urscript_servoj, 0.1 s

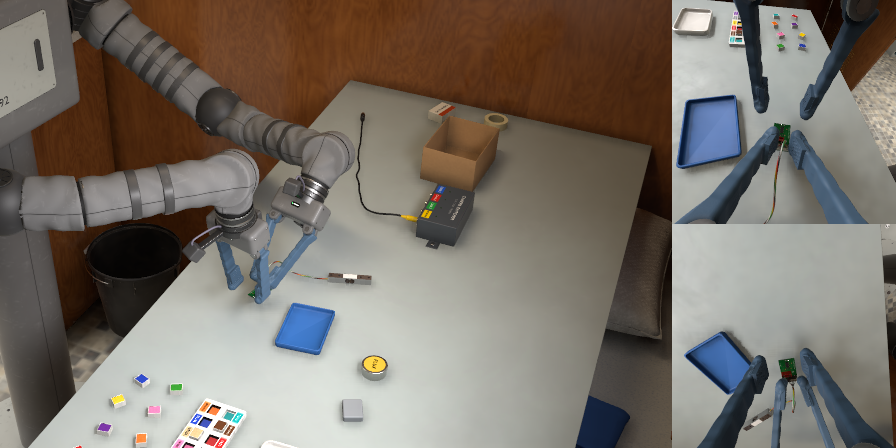R joints 83 19 -85 69 -122 99 -65, 638 -56 65, 1 17 -98, -99 11 0, 44. L joints 53 10 -32 59 -136 107 76, 638 -4 48, -9 -75 -66, -99 12 0, 14. Camera 1343 -1117 1113, -37 72 -58, 88 48 4
servoj([1.4427, 0.3315, -1.4758, 1.1956, -2.1265, 1.7235, -1.1382]) # right
rq_move(165) # right
servoj([0.9311, 0.1715, -0.5542, 1.0302, -2.3718, 1.8679, 1.3240]) # left
rq_move(226) # left

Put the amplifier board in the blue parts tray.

servoj([1.4413, 0.2654, -1.4799, 1.1331, -2.1300, 1.7113, -1.1284]) # right
servoj([0.9704, 0.2020, -0.5555, 1.0203, -2.3518, 1.9104, 1.3050]) # left
rq_move(239) # left
